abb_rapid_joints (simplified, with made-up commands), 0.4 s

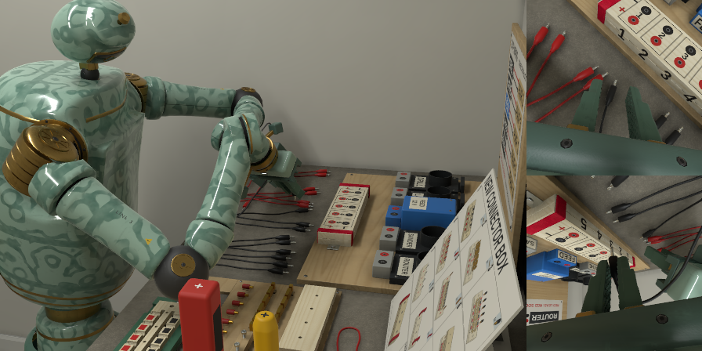R joints 65 18 -46 117 85 -107 42, 511 18 122, 39 57 -73, -87 48 -10, 10. L joints 90 33 -90 127 93 -145 -11, 510 163 61, 65 31 -70, 43 -90 0, 28. Torso joints 239. Base. Camera 609 -1269 625, -11 93 -34, 99 11 -3
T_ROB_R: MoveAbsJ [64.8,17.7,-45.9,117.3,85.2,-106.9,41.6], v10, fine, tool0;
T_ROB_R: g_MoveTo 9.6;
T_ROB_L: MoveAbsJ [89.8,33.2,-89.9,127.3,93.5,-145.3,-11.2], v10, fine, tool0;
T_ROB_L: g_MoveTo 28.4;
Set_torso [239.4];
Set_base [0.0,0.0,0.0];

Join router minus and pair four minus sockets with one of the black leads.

T_ROB_R: MoveAbsJ [63.2,18.5,-44.3,117.0,86.1,-105.4,44.4], v20, fine, tool0;
T_ROB_R: g_MoveTo 0.3;
T_ROB_L: MoveAbsJ [91.2,32.4,-92.9,127.3,94.1,-144.3,-8.6], v30, fine, tool0;
Set_torso [240.9];
